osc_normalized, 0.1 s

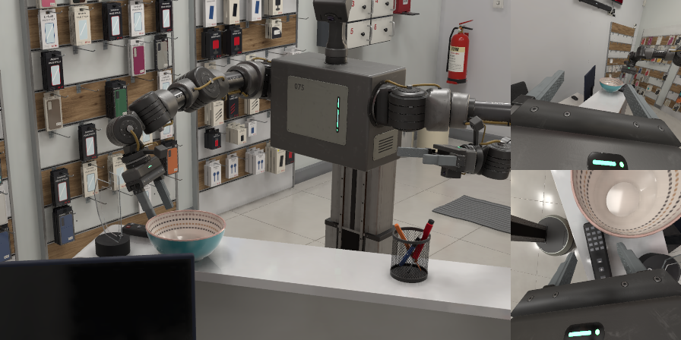R 693 -25 1173, -16 39 -91, 93 37 0, 74. L 375 474 1346, 85 -51 14, -49 -86 -15, 110. Camera 1859 1368 1875, -70 -65 -32, -68 73 0

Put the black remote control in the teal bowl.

[0.002, -0.001, -0.032, 0.000, 0.000, 0.000, -0.29, 0.000, 0.000, 0.000, 0.000, 0.000, 0.000, -0.99]
